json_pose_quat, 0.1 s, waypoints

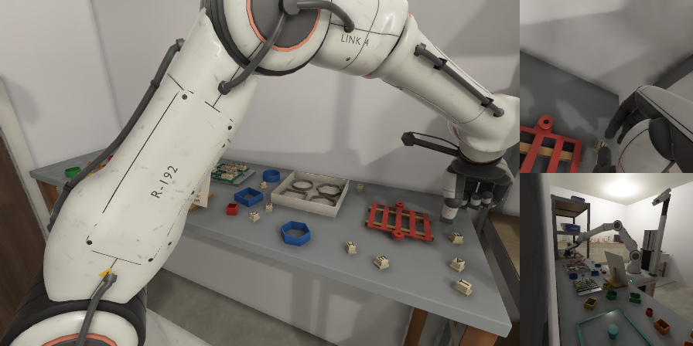R 652 -409 834, 0 0 -100, 95 -30 0, 5, tips 25 48 154, 25 87 156, 9 62 105, -14 57 94, -30 55 84. Base. Camera -25 -268 1189, 81 44 -39, 47 -88 -2
{"arm": {"position": [0.652, -0.409, 0.834], "rotation": [0.000, -0.806, -0.592, 0.001], "gripper": 0.005, "thumb": [0.025, 0.048, 0.154], "index": [0.025, 0.087, 0.156], "middle": [0.009, 0.062, 0.105], "ring": [-0.014, 0.057, 0.094], "little": [-0.030, 0.055, 0.084]}, "base": [0.000, 0.000, 0.000]}

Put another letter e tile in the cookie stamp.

{"arm": {"position": [0.652, -0.410, 0.832], "gripper": 0.001, "thumb": [0.024, 0.051, 0.154], "index": [0.025, 0.082, 0.157], "middle": [0.008, 0.062, 0.106], "ring": [-0.014, 0.057, 0.093], "little": [-0.030, 0.055, 0.085]}}
